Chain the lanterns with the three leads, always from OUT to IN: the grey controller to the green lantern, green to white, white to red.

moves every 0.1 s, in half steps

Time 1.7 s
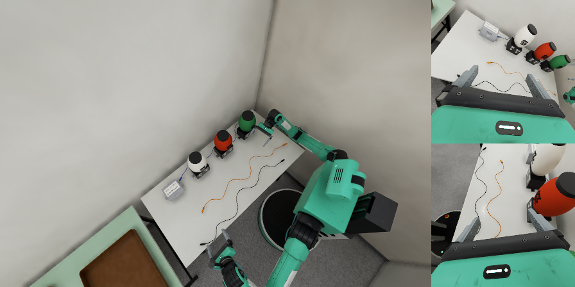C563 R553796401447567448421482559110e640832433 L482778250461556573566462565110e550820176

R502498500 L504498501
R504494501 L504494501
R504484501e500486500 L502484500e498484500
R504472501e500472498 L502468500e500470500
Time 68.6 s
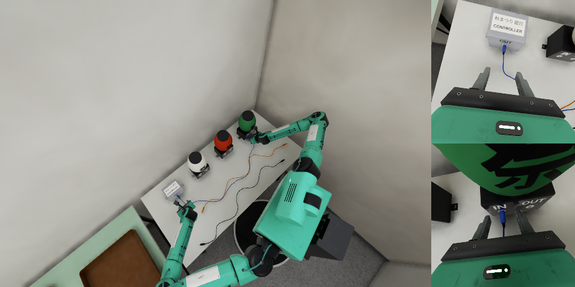C563 R548854444456574551576500566058e650761417 L425829302463583542575500566058e436740196

hold
R512480486 L507504497498492498500
R527460472500502500500 L513512496495482495500
R548450453500506500500 L521518495493474493500
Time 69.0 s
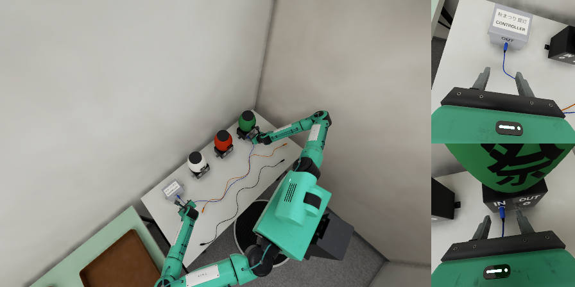C563 R552849440457574551576500565058e653758416 L426831302462585537569500572058e436741198

R564452441500510500500 L525522496493466493500
R566466450500522500500 L525524496495462493500
R561484469500534500500 L525526494495462493500
R553496484500540500500 L521524495497462493500
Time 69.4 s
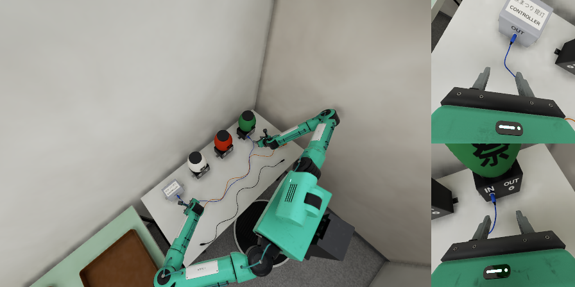C563 R565843432467574558587500550058e659750412 L432837301458588523548500588058e434745207

R546498491500540500500 L521522495499460496500
R542498492500540500500 L521520495498460498500
R541498496500540500500 L521518495500460500500
R541500498500540500500 L519518495500460500500
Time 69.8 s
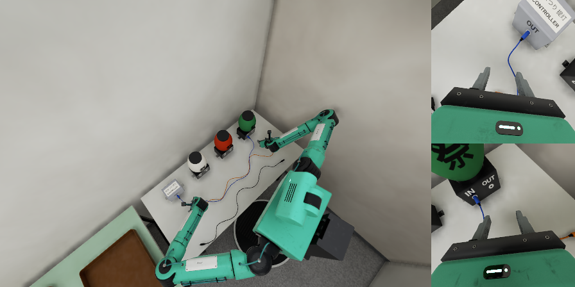C563 R574843431485574565597500523058e659751413 L436841300455589509520500598058e432750215

R539500498500540498500 L517518495500460502500
R539500498500540498500 L517516495499460504500
R539502498500540500500 L517514495501460504500e500522540
R541502498502540500500 L515512494501462506500
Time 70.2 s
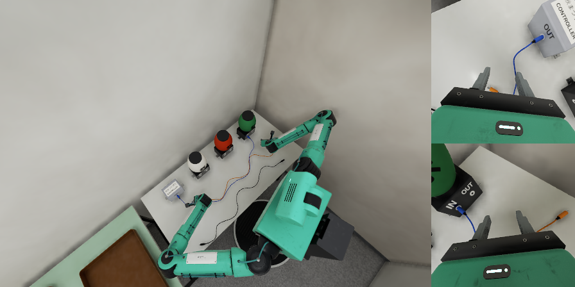C563 R582844431504574567600500494058e657754414 L439844300452587496491500600058e432756223

R541500496502540500500 L515512492499462508500
R543500497500540500500 L513512494498462510500
R543500497500540500500 L511510494498462510500
R547500497500540500500 L513510494496462510500
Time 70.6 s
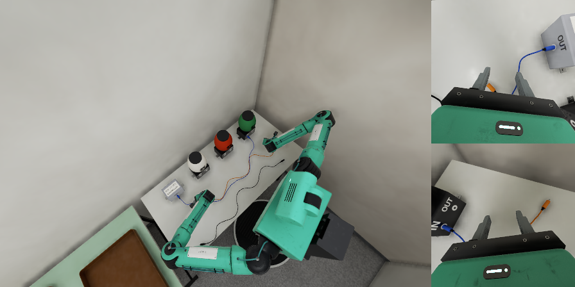C563 R591844430523574563594500465058e656755414 L442847298449584481464500593058e433761231

R549502495500540500500 L513512492495460507500
R554502494500540498500 L515512492495460507500
R556502492500540498500 L515512492497462508500
R562502493500540500500 L517512493497462508500e509524532
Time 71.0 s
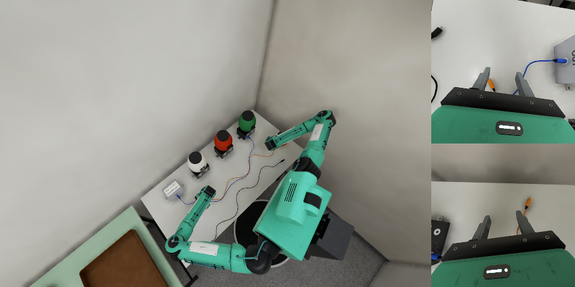C563 R602845429541574554580500440058e657754414 L445850297453580464439500579058e435768238

R568504492500540500500 L517512493495462507500e508508542
R572510493500540500500 L519512493493462505500e506492552
R570518493500538500500 L519514495495460505500e506486552
R562530493500536500500 L519516495495460503500e508500538
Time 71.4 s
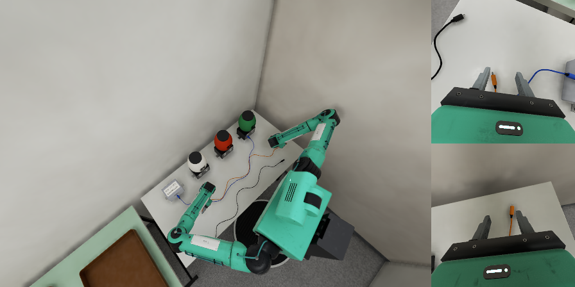C563 R615847428553574542562500422058e660750412 L448852297460577450421500562058e436767248

R552540492500534500500 L519516495496462501500e509506532
R538540492500526500500 L519518493496464501500e508504530
R523534495500518500500 L519516495498466502500e507508521
R511518496 L517512497498474502500
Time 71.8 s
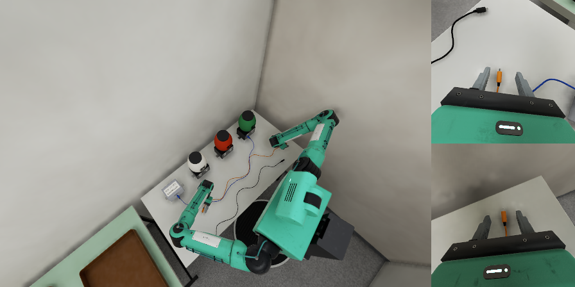C563 R624857428560574530545500411058e659752412 L453857296476575438407500536058e438768253

R505504497 L511508496500482500500
R501498496500500500500 L505504497500492500500
hold
L500498498500500500500
hold
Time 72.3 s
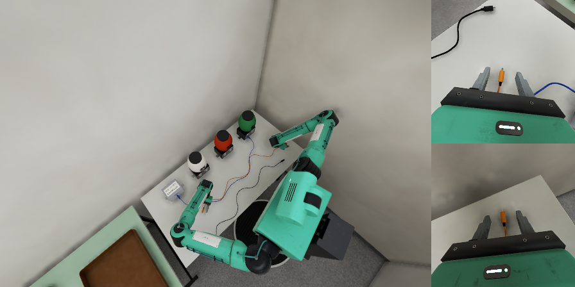C563 R624857427560574530545500410058e659752412 L454857296479574436405500531058e439770253

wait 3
L499500496
hold
hold
L500498498
hold
R500500500500500500466
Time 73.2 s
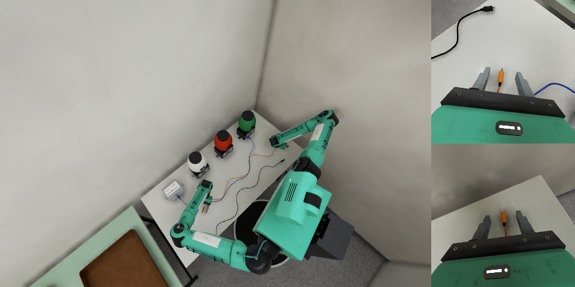C563 R624857427560574530545500411058e659752412 L453857296479574436405500531058e439770253

R502502500500502500500
R504504503
R506506503500502502500
R504508501
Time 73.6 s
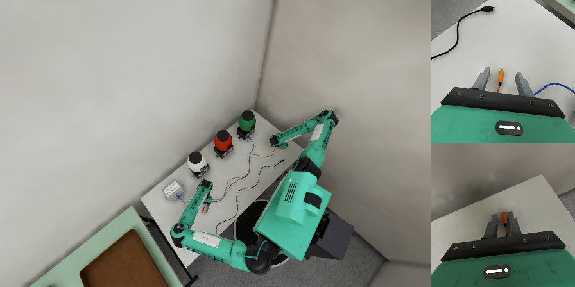C563 R624858428560574529544500410024e659753413 L453857296479574436405500531058e439770253

R502508498
R500510498
R500510498
R500510498
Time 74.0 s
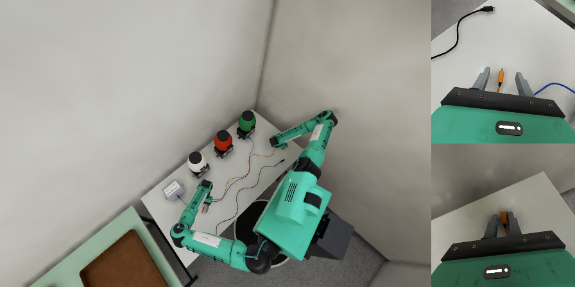C563 R625860428560575529543500410024e658754413 L453857296479574436405500531058e439770253

R500510498
R500510498
R500498498
hold
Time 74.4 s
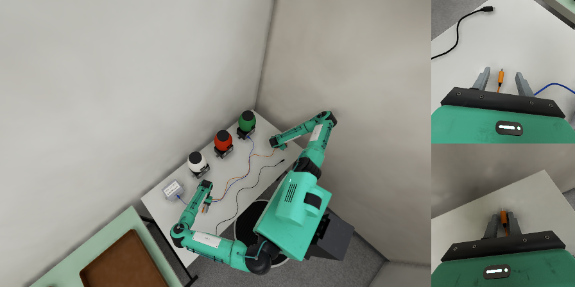C563 R625862428560574529543500410024e658755413 L453857295479574436405500531058e439770253

hold
hold
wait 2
R500498498500500500476
hold
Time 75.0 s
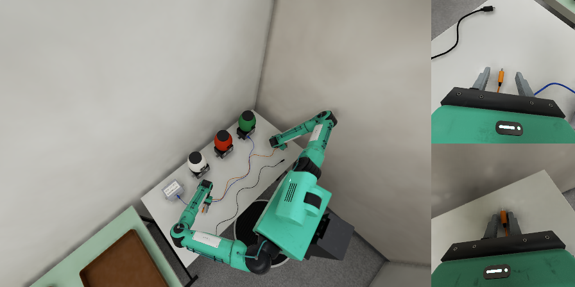C563 R625862429560575529543500410023e658755413 L453857296479574436405500531058e439770253

hold
hold
hold
hold
R496476499502498500500
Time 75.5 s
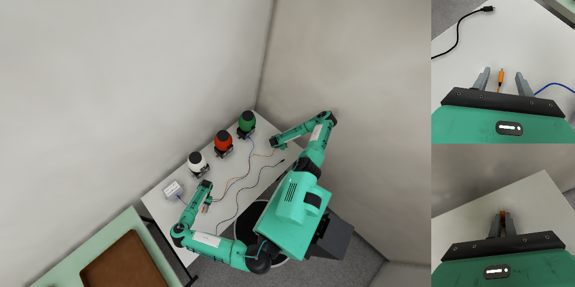C563 R625861428560575529544500410011e658755413 L453857296479574436405500531058e439770253

R487452504500492502500
R467434515499480504500
R448432524497472506500
R433446530495466507500
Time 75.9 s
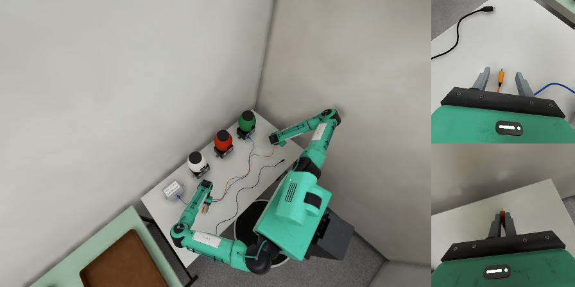C563 R616849433552577536557500418011e660749412 L453857295479574436405500531058e439770253

R428464535495464509500
R428480533495462507500
R433490530495462507500
R440496523495462505500
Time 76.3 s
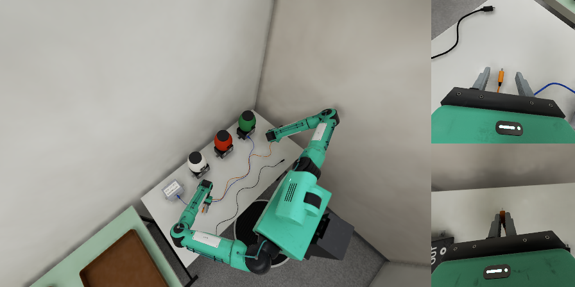C563 R603846439539581544575500433011e660749412 L453857296479574436405500531058e439770253

R449496518495462503500
R456498511498462502500
R460498508500462500500
R465500505502460500500
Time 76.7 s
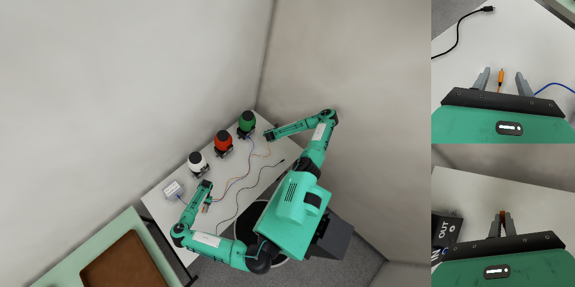C563 R592846443523582552592500460011e659750413 L453857296479574436405500531058e439770253

R469502503502460500500
R474502500502462500500
R474502498504462501500
R476502496504462499500
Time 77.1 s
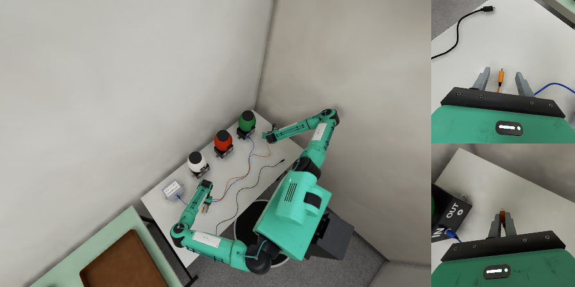C563 R587847443507581558599500487011e660749412 L453857296479574436405500531058e439770253

R479504495504462499500
R481504493506462501500
R483504493506462501500
R481504493506462501500
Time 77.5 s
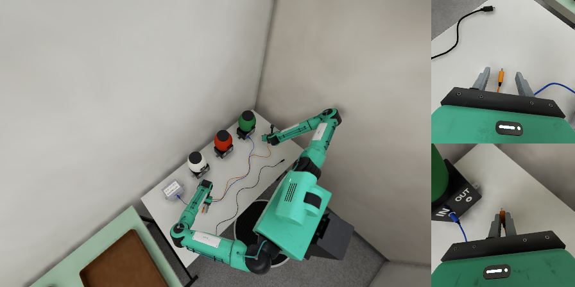C563 R583848443493579561599500511011e661748412 L453857296479574436405500531058e439770253

R479504493506462501500
R477504494506462503500
R476506498506462503500
R471506502504462503500
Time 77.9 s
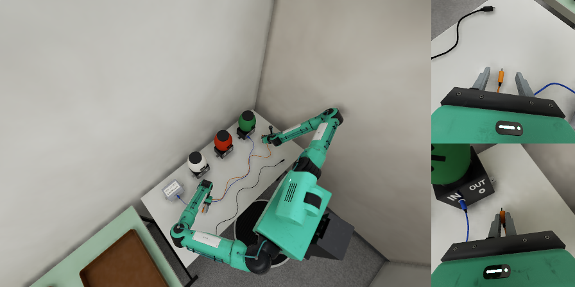C563 R577850442473576559591500541011e662746411 L453857296479574436405500531058e439770253

R469508505504462501500
R464510513504464503500
R461510518504468503500
R462510520502478502500
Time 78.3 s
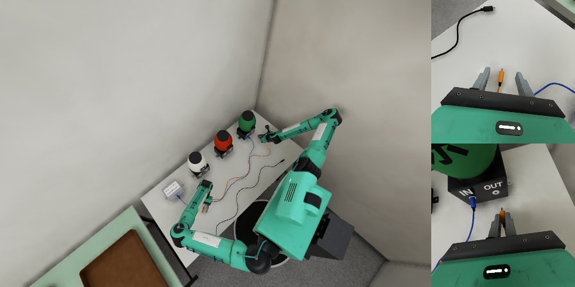C563 R570852446459575552578500562011e661748411 L453857296479574436405500531058e439770253

R469506519502486502500
R482502511
hold
R500498498
hold
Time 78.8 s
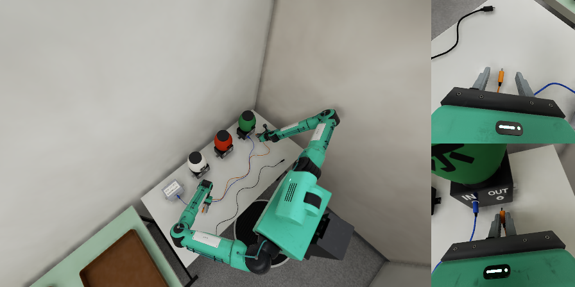C563 R566853448456574551576500565011e660750412 L453857296479574436405500531058e438770253

hold
hold
R493498505500500498500
R484498512
R481498517
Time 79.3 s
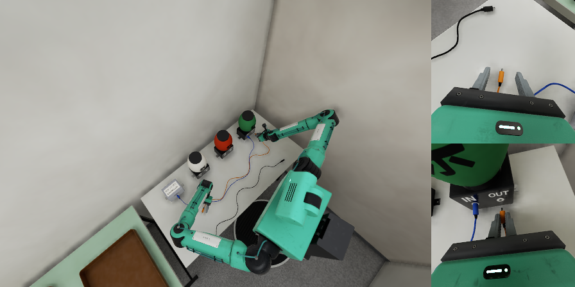C563 R565853450456574551576500565011e659752413 L453857295479574436405500531058e439770253

R483498518500498500500
R486498514
R490496511500500500500
R493496507
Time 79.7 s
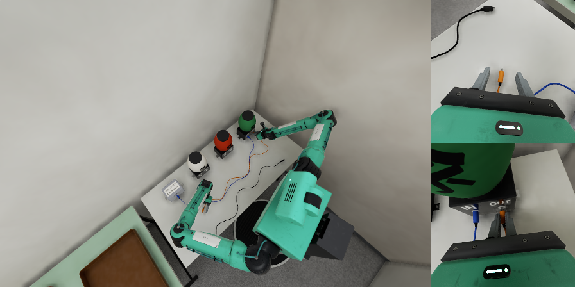C563 R562854453456575550575500566011e657754413 L453857296479574436405500531058e439770253

R493496507
R491498509
R490498511
R490498513
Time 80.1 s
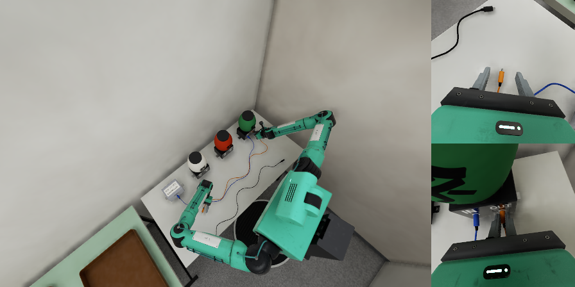C563 R560853455456575550575500566011e656755414 L453857295479574436405500531058e439770253

R490498511
hold
hold
R492498511
hold
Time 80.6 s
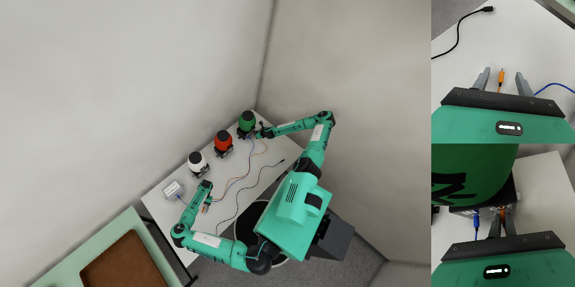C563 R560853455457575549575500566011e656755414 L454857295479574436405500531058e439770253

hold
R497498506
R500498500
R502498498
R503498496
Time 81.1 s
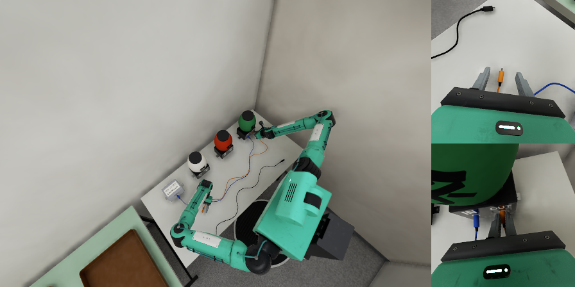C563 R560853455456575550575500566011e656755414 L453858296479574436405500531058e439770253

R503498496
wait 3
R503498496500500500540
R500498498500500500540
R500498498500500500540
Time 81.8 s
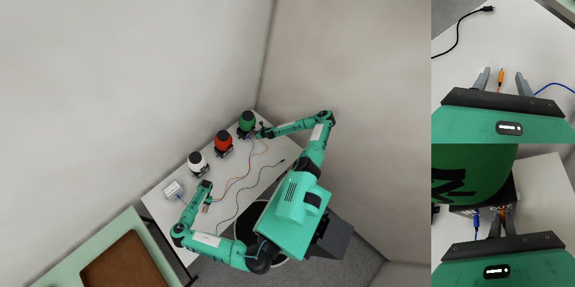C563 R560853455456574550575500566011e657755414 L453857296479574436405500531058e438770253

R502498498500500498540
R502498498500500498540
R502498498500502500540
R500498498500500500535
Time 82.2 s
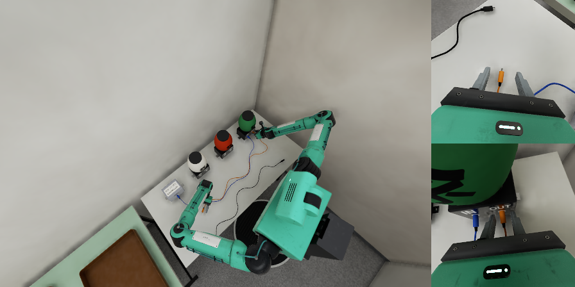C563 R560853455456575550575500566045e657755414 L453857296479574436405500531058e438770253

hold
hold
hold
L500500498500500500466
L502504500
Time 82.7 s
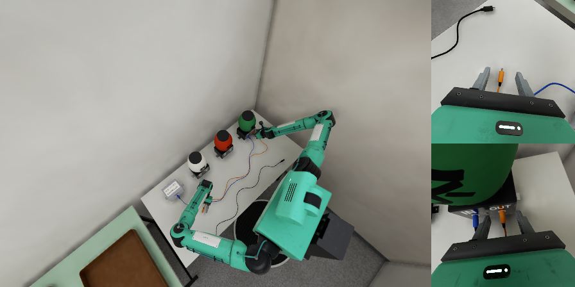C563 R560854455456575550575500566058e657755414 L453858296479574436405500531057e439770253

L504506501500502500500
L506508501
L504508501
L502510500
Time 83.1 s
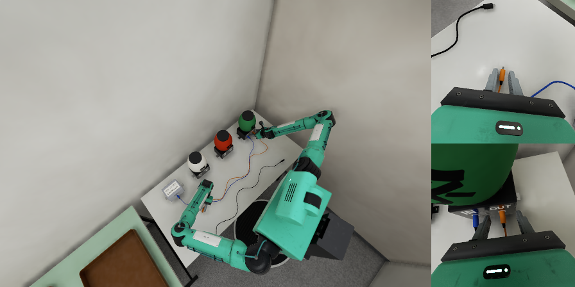C563 R560854455456575550575500566058e657755414 L454859296479574436405500532024e439772254

L500510498
L500512498
L500510498
L500510498
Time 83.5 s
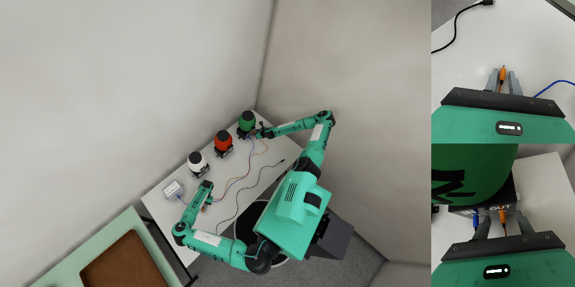C563 R560853455456575550575500566058e657755414 L454862296479574436405500532024e440773255

L500510498
L500512498
L500498498
hold
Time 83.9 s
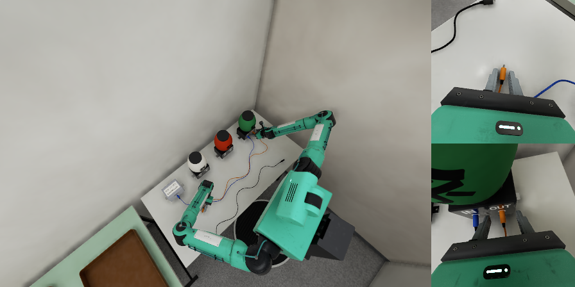C563 R560853455456575550575500566058e656755414 L454862296479574436405500532024e440774255

hold
hold
hold
hold
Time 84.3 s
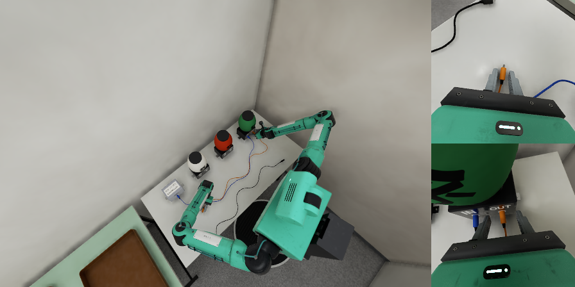C563 R560853455456575550575500566058e657755414 L454862296479574436405500532024e440773255

L500500498502500500476
hold
hold
hold
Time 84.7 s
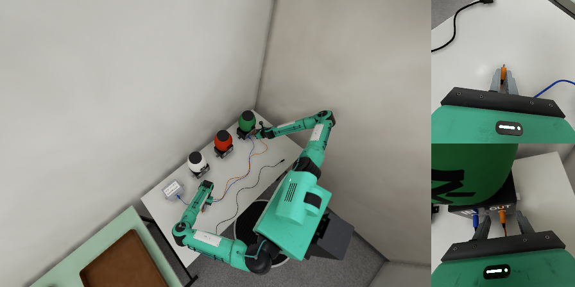C563 R560854455456575550575500566058e657755414 L454862296479575437405500532011e440773255

hold
hold
R510478485 L500476502500506500500
R523460471 L498452510500514500500
R544450450500504500500 L499440520504524499500
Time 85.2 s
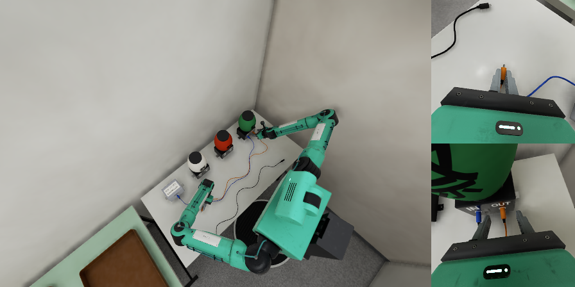C563 R563849451457575550575500566058e659751413 L454856298474575439408500538011e439771255

R557454434500510500500 L500444526505534497500
R554466438496520497500 L497454532505538497500
R540484452491530493500 L496468536505540497500
R525496469487536492500 L496480536505540497500e501468522
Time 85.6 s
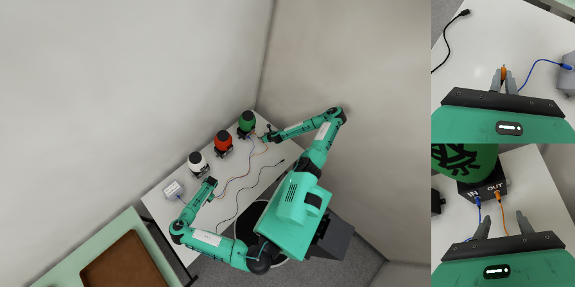C563 R573843440468578553585499553058e664742410 L453848305461578451422500562011e438763257

R516500478485536492500 L496486536505540497500e501470520
R511502483485536494500 L499490534505540495500
R509502483487536494500 L501494535505540495500
R509502483486538496500 L501496533505538495500
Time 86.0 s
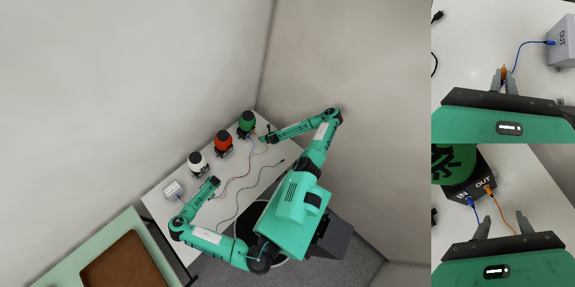C563 R576844436485585551596500528058e662745411 L453846313451580466443500582011e438758260

R511502483486538496500 L501496533505538497500
R513502480488538498500 L503498533503540496500
R516502474492538499500 L505498531503540496500
R523502467496538499500 L505498531502540498500
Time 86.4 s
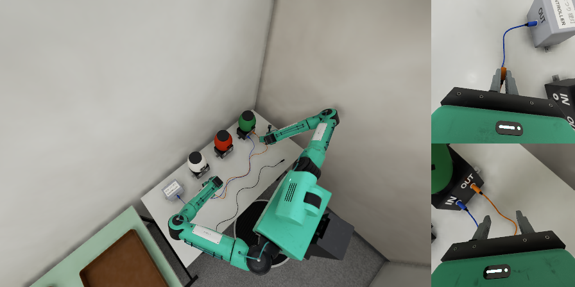C563 R579845432500589546600500501058e660749412 L454846320446582482468500595011e438756262

R528500462498538500500 L506500529500540500500
R533500457500538500500 L508502528500540500500
R538500453504540501500 L508502528500540500500e502484510
R541500446508540499500 L508502526500540502500
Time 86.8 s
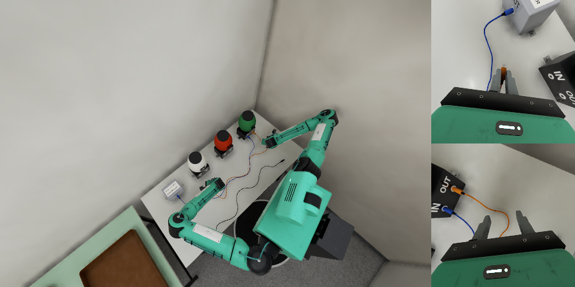C563 R586845423513588546596501473058e659751413 L455847327443582498497500600011e439753263

R545500442511538496500 L510502526501540504500
R550500439511536494500 L512504524501540504500
R552500437513536494500 L512504524501540504500
R554504436513536492500 L515506523501540504500
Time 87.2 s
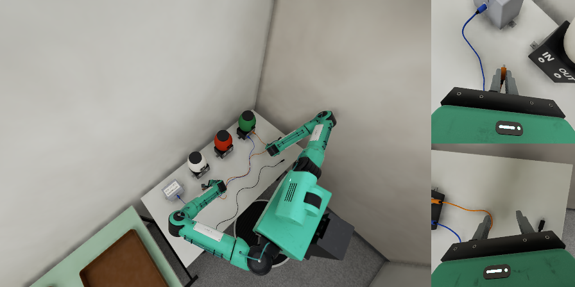C563 R595845412526584548587500451058e657755413 L457848332442581513523500597011e439751265

R554506436511536492500 L515506523503540507500
R553512435511538492500 L512508526503538507500e497514491
R553518435509538491500 L510508528503538507500e496524485
R548528439507534491500 L507510531503540505500e495522481
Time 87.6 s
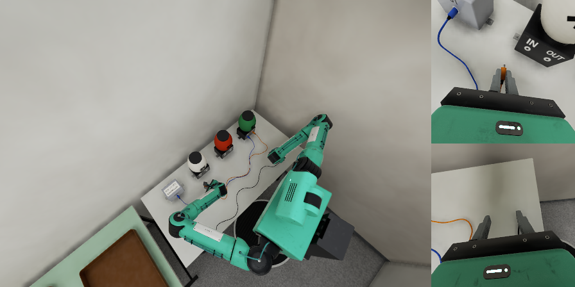C563 R607849397546577544569500428058e655764413 L460850338446577533552500585011e439753264

R541536446507532491500 L505510535505540505500e495524479
R528538460505524495500 L495512544505536505500e496518485
R518534474502516498500e486526500 L487514547503534505500e500510498
R508518487500508498500 L483512546502526502500
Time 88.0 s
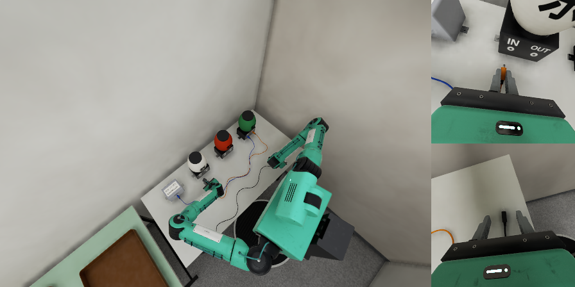C563 R613857390555574539557501418058e652772412 L459853348454575548573501569011e438756262

L482508536502516500500
R500498498 L489504519
L495500503
hold
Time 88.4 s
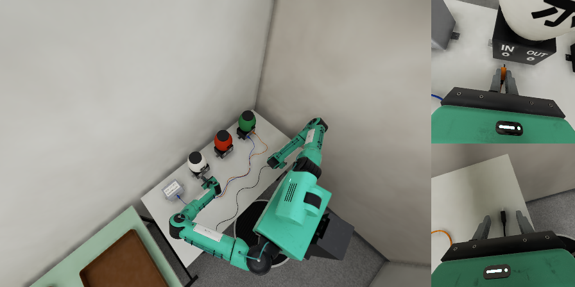C563 R613857390555574538557500418058e652772412 L457854352456574550576500565011e439756263

hold
L493498505
L486496514
L483496518
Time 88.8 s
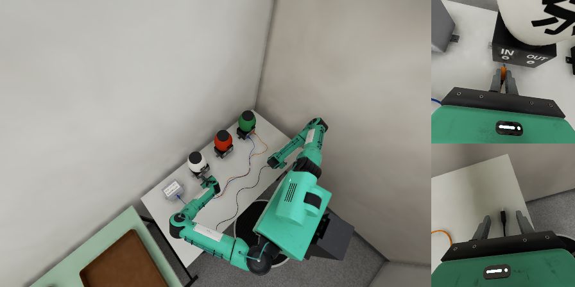C563 R613857390555574538557500418058e652772412 L455854354456575550575500566011e439756263

L483498518
L486498514
L491498509
L493498507
